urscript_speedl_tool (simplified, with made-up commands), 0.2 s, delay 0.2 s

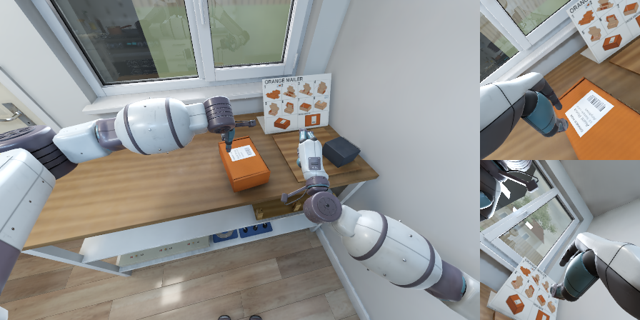R 229 400 452, 13 33 93, -9 -94 34, 31, tips 21 23 153, 22 93 154, 9 54 93. L -53 477 519, 0 100 1, 13 1 -99, 14, tips 22 -34 154, 23 -81 155, 9 -54 93. Base. Head 0 48. Camera 620, 0 74 67, 100 0 0

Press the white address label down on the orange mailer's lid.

right: speedl(in_tool([0.000, 0.000, 0.000, 0.00, 0.00, 0.00]), a=5)
right: rq_move(190)
right: set_thumb([0.000, 0.000, 0.000])
right: set_index([0.000, 0.000, 0.000])
right: set_middle([0.000, 0.000, 0.000])
left: speedl(in_tool([-0.187, -0.012, -0.100, 0.00, 0.00, 0.00]), a=5)
left: rq_move(176)
left: set_thumb([-0.001, 0.031, 0.000])
left: set_index([-0.003, -0.031, 0.000])
left: set_middle([0.000, 0.000, 0.000])
set_base([0.000, 0.000, 0.00])
set_head([0.00, 0.00])
